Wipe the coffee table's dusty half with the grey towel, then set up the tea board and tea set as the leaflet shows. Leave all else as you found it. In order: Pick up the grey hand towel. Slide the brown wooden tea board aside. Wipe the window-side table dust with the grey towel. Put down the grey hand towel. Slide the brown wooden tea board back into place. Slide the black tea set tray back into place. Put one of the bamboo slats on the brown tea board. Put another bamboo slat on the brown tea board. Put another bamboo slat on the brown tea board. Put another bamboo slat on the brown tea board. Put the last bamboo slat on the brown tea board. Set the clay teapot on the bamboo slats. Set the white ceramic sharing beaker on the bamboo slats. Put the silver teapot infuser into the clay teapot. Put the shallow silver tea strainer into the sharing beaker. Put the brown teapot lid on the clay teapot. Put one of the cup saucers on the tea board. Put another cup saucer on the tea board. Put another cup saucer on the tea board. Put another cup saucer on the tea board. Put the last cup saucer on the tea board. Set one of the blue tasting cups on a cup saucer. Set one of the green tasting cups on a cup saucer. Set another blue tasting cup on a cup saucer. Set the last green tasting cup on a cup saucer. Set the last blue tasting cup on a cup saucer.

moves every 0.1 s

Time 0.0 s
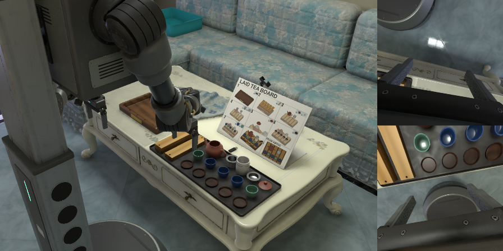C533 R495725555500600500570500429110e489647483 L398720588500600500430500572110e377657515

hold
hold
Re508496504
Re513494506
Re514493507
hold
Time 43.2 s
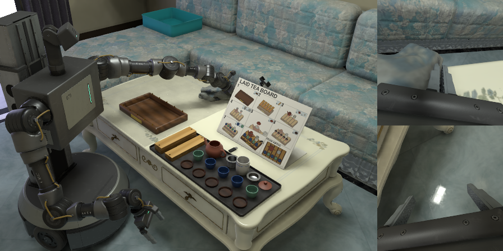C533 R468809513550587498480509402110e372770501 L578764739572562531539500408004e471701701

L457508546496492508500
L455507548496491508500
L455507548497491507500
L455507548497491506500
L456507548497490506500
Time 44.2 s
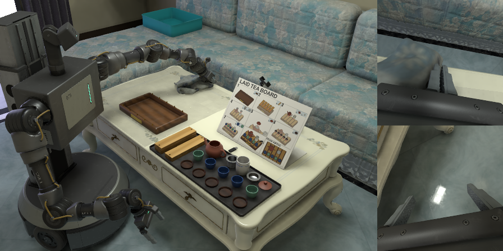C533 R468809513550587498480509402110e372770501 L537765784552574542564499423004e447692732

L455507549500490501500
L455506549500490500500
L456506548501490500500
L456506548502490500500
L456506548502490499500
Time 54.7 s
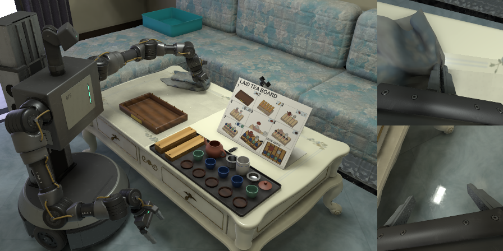C533 R468809513550587498480509402110e372770501 L527765757536592515558491419004e444692735

L541509454505510499500
L541508455506510498500
L542509454506510498500
R500500500 L541509455506510497500
L541508454506510496500
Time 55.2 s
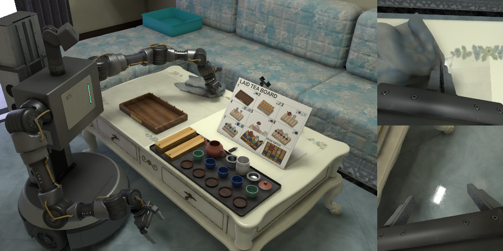C533 R468809513550587498480509402110e373771501 L547765735542589519544498410004e458694721

L541508454505510494500
L541508454504510492500
L540508454503510492500
L534508458502508493500
L524509464501507496500
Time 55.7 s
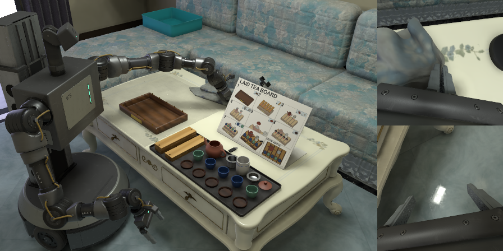C533 R468809513550587498480509402110e372771502 L567765713556581517530500405004e468697707

L504509473499505501500
L488509479497503507500
L485509488
hold
hold
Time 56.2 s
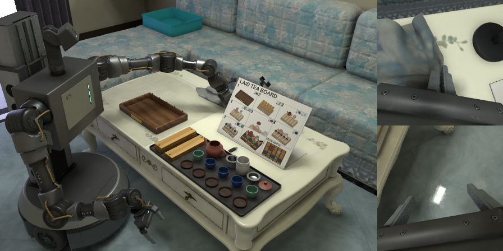C533 R468809513550587498480509402110e372771501 L566765704554583514526499403004e469697706

hold
R501501501
hold
hold
R500500500 L496509502499500503500
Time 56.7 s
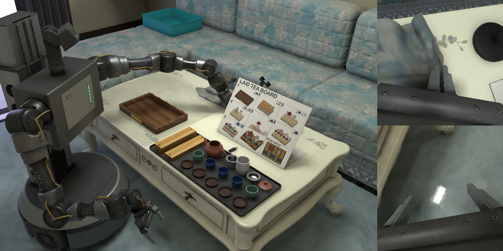C533 R468809513550587498480509402110e373771502 L566765704554583514526499403004e470697705

L486509511499498506500
L474510522498496508500
L463510536496494510500
L458510544495492510500
L457509547493491510500
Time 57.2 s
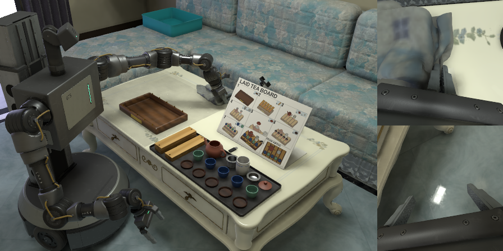C533 R468809513550587498480509402110e373771502 L552765717542590513535497406004e464695714

L457509547492491509500
L456509548491491507500
L456509548491491505500
L457508548490491504500
L458508547491491503500
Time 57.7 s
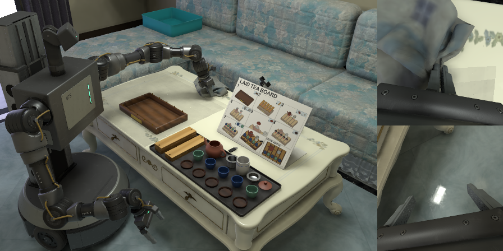C533 R468809513550587498480509402110e373771502 L532765739534594504548486414004e451693729

L457508547493490502500
L456508548495489502500
L457508548496489503500
L456508548497489503500
L457508548498489502500
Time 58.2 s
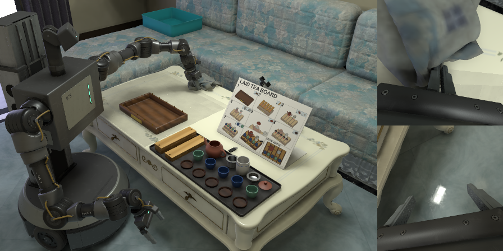C533 R468809513550587498480510402110e373771502 L512765761532595502563480425004e434690741

L457508548500489501500
L456508549501489501500
L456508549502489501500
L457508549503488501500
Re499500500 L457508549505488502500e475493509
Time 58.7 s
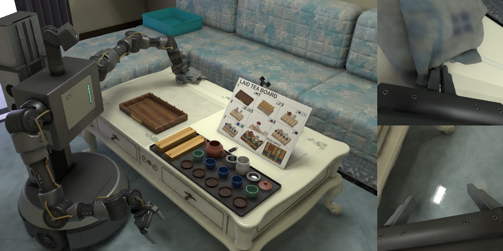C533 R468809513550587499480510402110e373771502 L492765784532594510575482437004e419685748

L456508549507488503500
L456509550509488504500
L455509551511488505500
L455509551511488505500
L455509550511489503500
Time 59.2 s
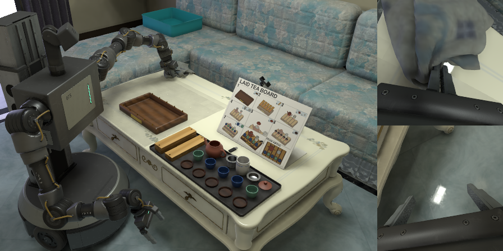C533 R468809513550587499480510402110e372770502 L471765807524592530587494450004e409681751

L456509550511489502500
L457509548510490501500
L461508543509491500500e489504503
L464509528504493501500
L470509509499495502500
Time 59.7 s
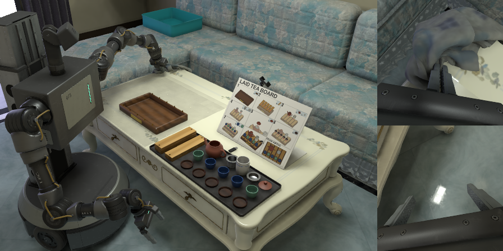C533 R468809513550587499480510402110e372770501 L452765826519587545593499462004e402680752

L479509491494498504500
L492510478491501505500
R500499500 L513510465488504504500
L530509457487507502500
R500500500 L541509452486509499500
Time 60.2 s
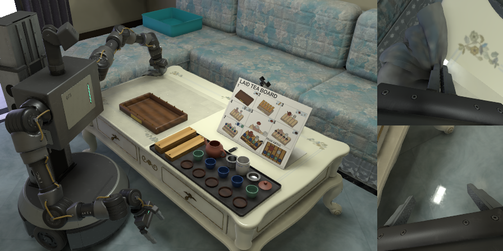C533 R468809513550587499480510402110e372770501 L455765812517594531591498458004e400678752

L543509451486510497500
L545508449485512495500
L546508449486512495500
L546508450486513494500
L545508450487513495500e520513497
